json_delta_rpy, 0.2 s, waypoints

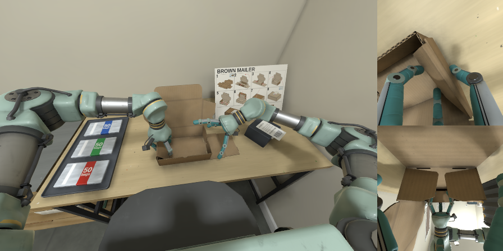R 461 -139 79, -2 82 -58, -87 27 41, 142, tips 0 -109 127, 93 54 130, -93 54 130. L 454 59 38, 0 0 -100, 0 100 0, 60, tips 0 30 152, 33 -27 148, -31 -27 147. Base. Camera 105 -13 529, 69 -9 -72, -13 -99 0

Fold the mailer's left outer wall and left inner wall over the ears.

{"right": {"position": {"x": 0.4, "y": -0.3, "z": -0.3}, "rotation": {"roll": -0.8, "pitch": -0.1, "yaw": 0.0}, "thumb": {"thumb_x": 0.0, "thumb_y": -0.4, "thumb_z": 0.0}, "index": {"index_x": 1.8, "index_y": 1.1, "index_z": -1.9}, "middle": {"middle_x": -1.9, "middle_y": 1.1, "middle_z": -2.0}}, "left": {"position": {"x": -0.7, "y": 3.6, "z": -6.0}, "rotation": {"roll": 0.8, "pitch": 0.0, "yaw": -0.1}, "grip": 0.32, "thumb": {"thumb_x": 0.0, "thumb_y": -19.9, "thumb_z": -5.7}, "index": {"index_x": -4.4, "index_y": 16.2, "index_z": -1.0}, "middle": {"middle_x": 3.4, "middle_y": 14.6, "middle_z": -1.2}}, "base": {"forward": -0.1, "left": 0.1, "turn_left": 0.0}}
